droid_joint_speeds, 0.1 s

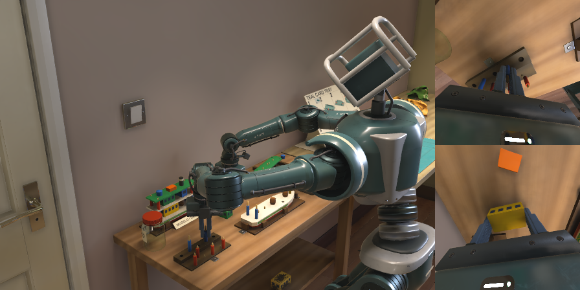R joints 88 -10 -111 44 -76 74 -45, 544 65 24, 0 0 -100, -99 -13 0, 65. L joints 102 73 -117 113 87 -74 -6, 394 353 47, 0 0 -100, -71 -71 0, 9. Torso joints 351. Base. Camera -479 1213 817, 64 -68 -36, -73 -68 -2

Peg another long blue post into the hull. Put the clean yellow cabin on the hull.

[0.23, 0.36, 0.03, 0.70, -0.01, -0.01, 0.13, 0.50, 0.18, 0.03, 0.17, 0.08, 0.16, -0.30, 0.06, 1.00, 0.000, 0.000, 0.000, 0.00]
